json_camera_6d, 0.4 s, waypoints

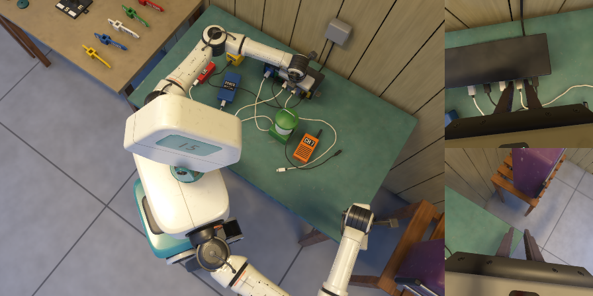R 455 285 1134, 36 37 86, -21 93 -32, 28. L 297 -241 1426, 15 16 98, 81 54 -21, 28. Base. Camera 2095, -3 -33 -94
{"right": {"position": [0.455, 0.285, 1.134], "rotation": [0.911, 0.063, -0.408, -0.207, 0.925, -0.319], "gripper": 0.028}, "left": {"position": [0.297, -0.241, 1.426], "rotation": [0.562, -0.826, 0.050, 0.814, 0.541, -0.211], "gripper": 0.028}, "base": [0.000, 0.000, 0.000]}

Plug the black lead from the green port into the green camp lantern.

{"right": {"position": [0.451, 0.231, 1.171], "rotation": [0.931, -0.091, -0.353, -0.033, 0.943, -0.331], "gripper": 0.025}, "left": {"position": [0.283, -0.245, 1.390], "rotation": [0.564, -0.820, 0.101, 0.813, 0.530, -0.241], "gripper": 0.000}, "base": [0.000, 0.000, 0.000]}
